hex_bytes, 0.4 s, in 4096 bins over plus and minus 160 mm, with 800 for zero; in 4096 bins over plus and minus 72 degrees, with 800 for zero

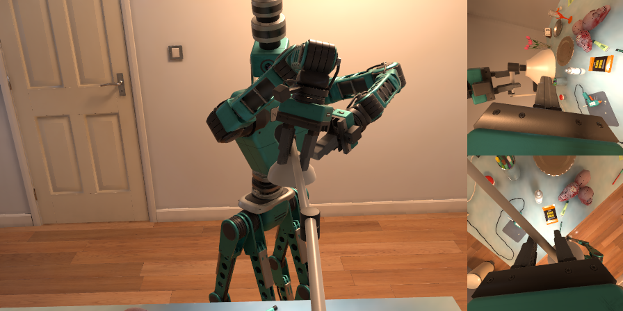R 101 357 860, -25 95 -16, -81 -11 57, 36. L 174 404 1018, -73 32 -60, 24 95 21, 0. Camera 1633, -2 37 93, 100 5 0

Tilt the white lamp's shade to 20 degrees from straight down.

8237E47FD80880A495FEA8008048148127FD802FEA
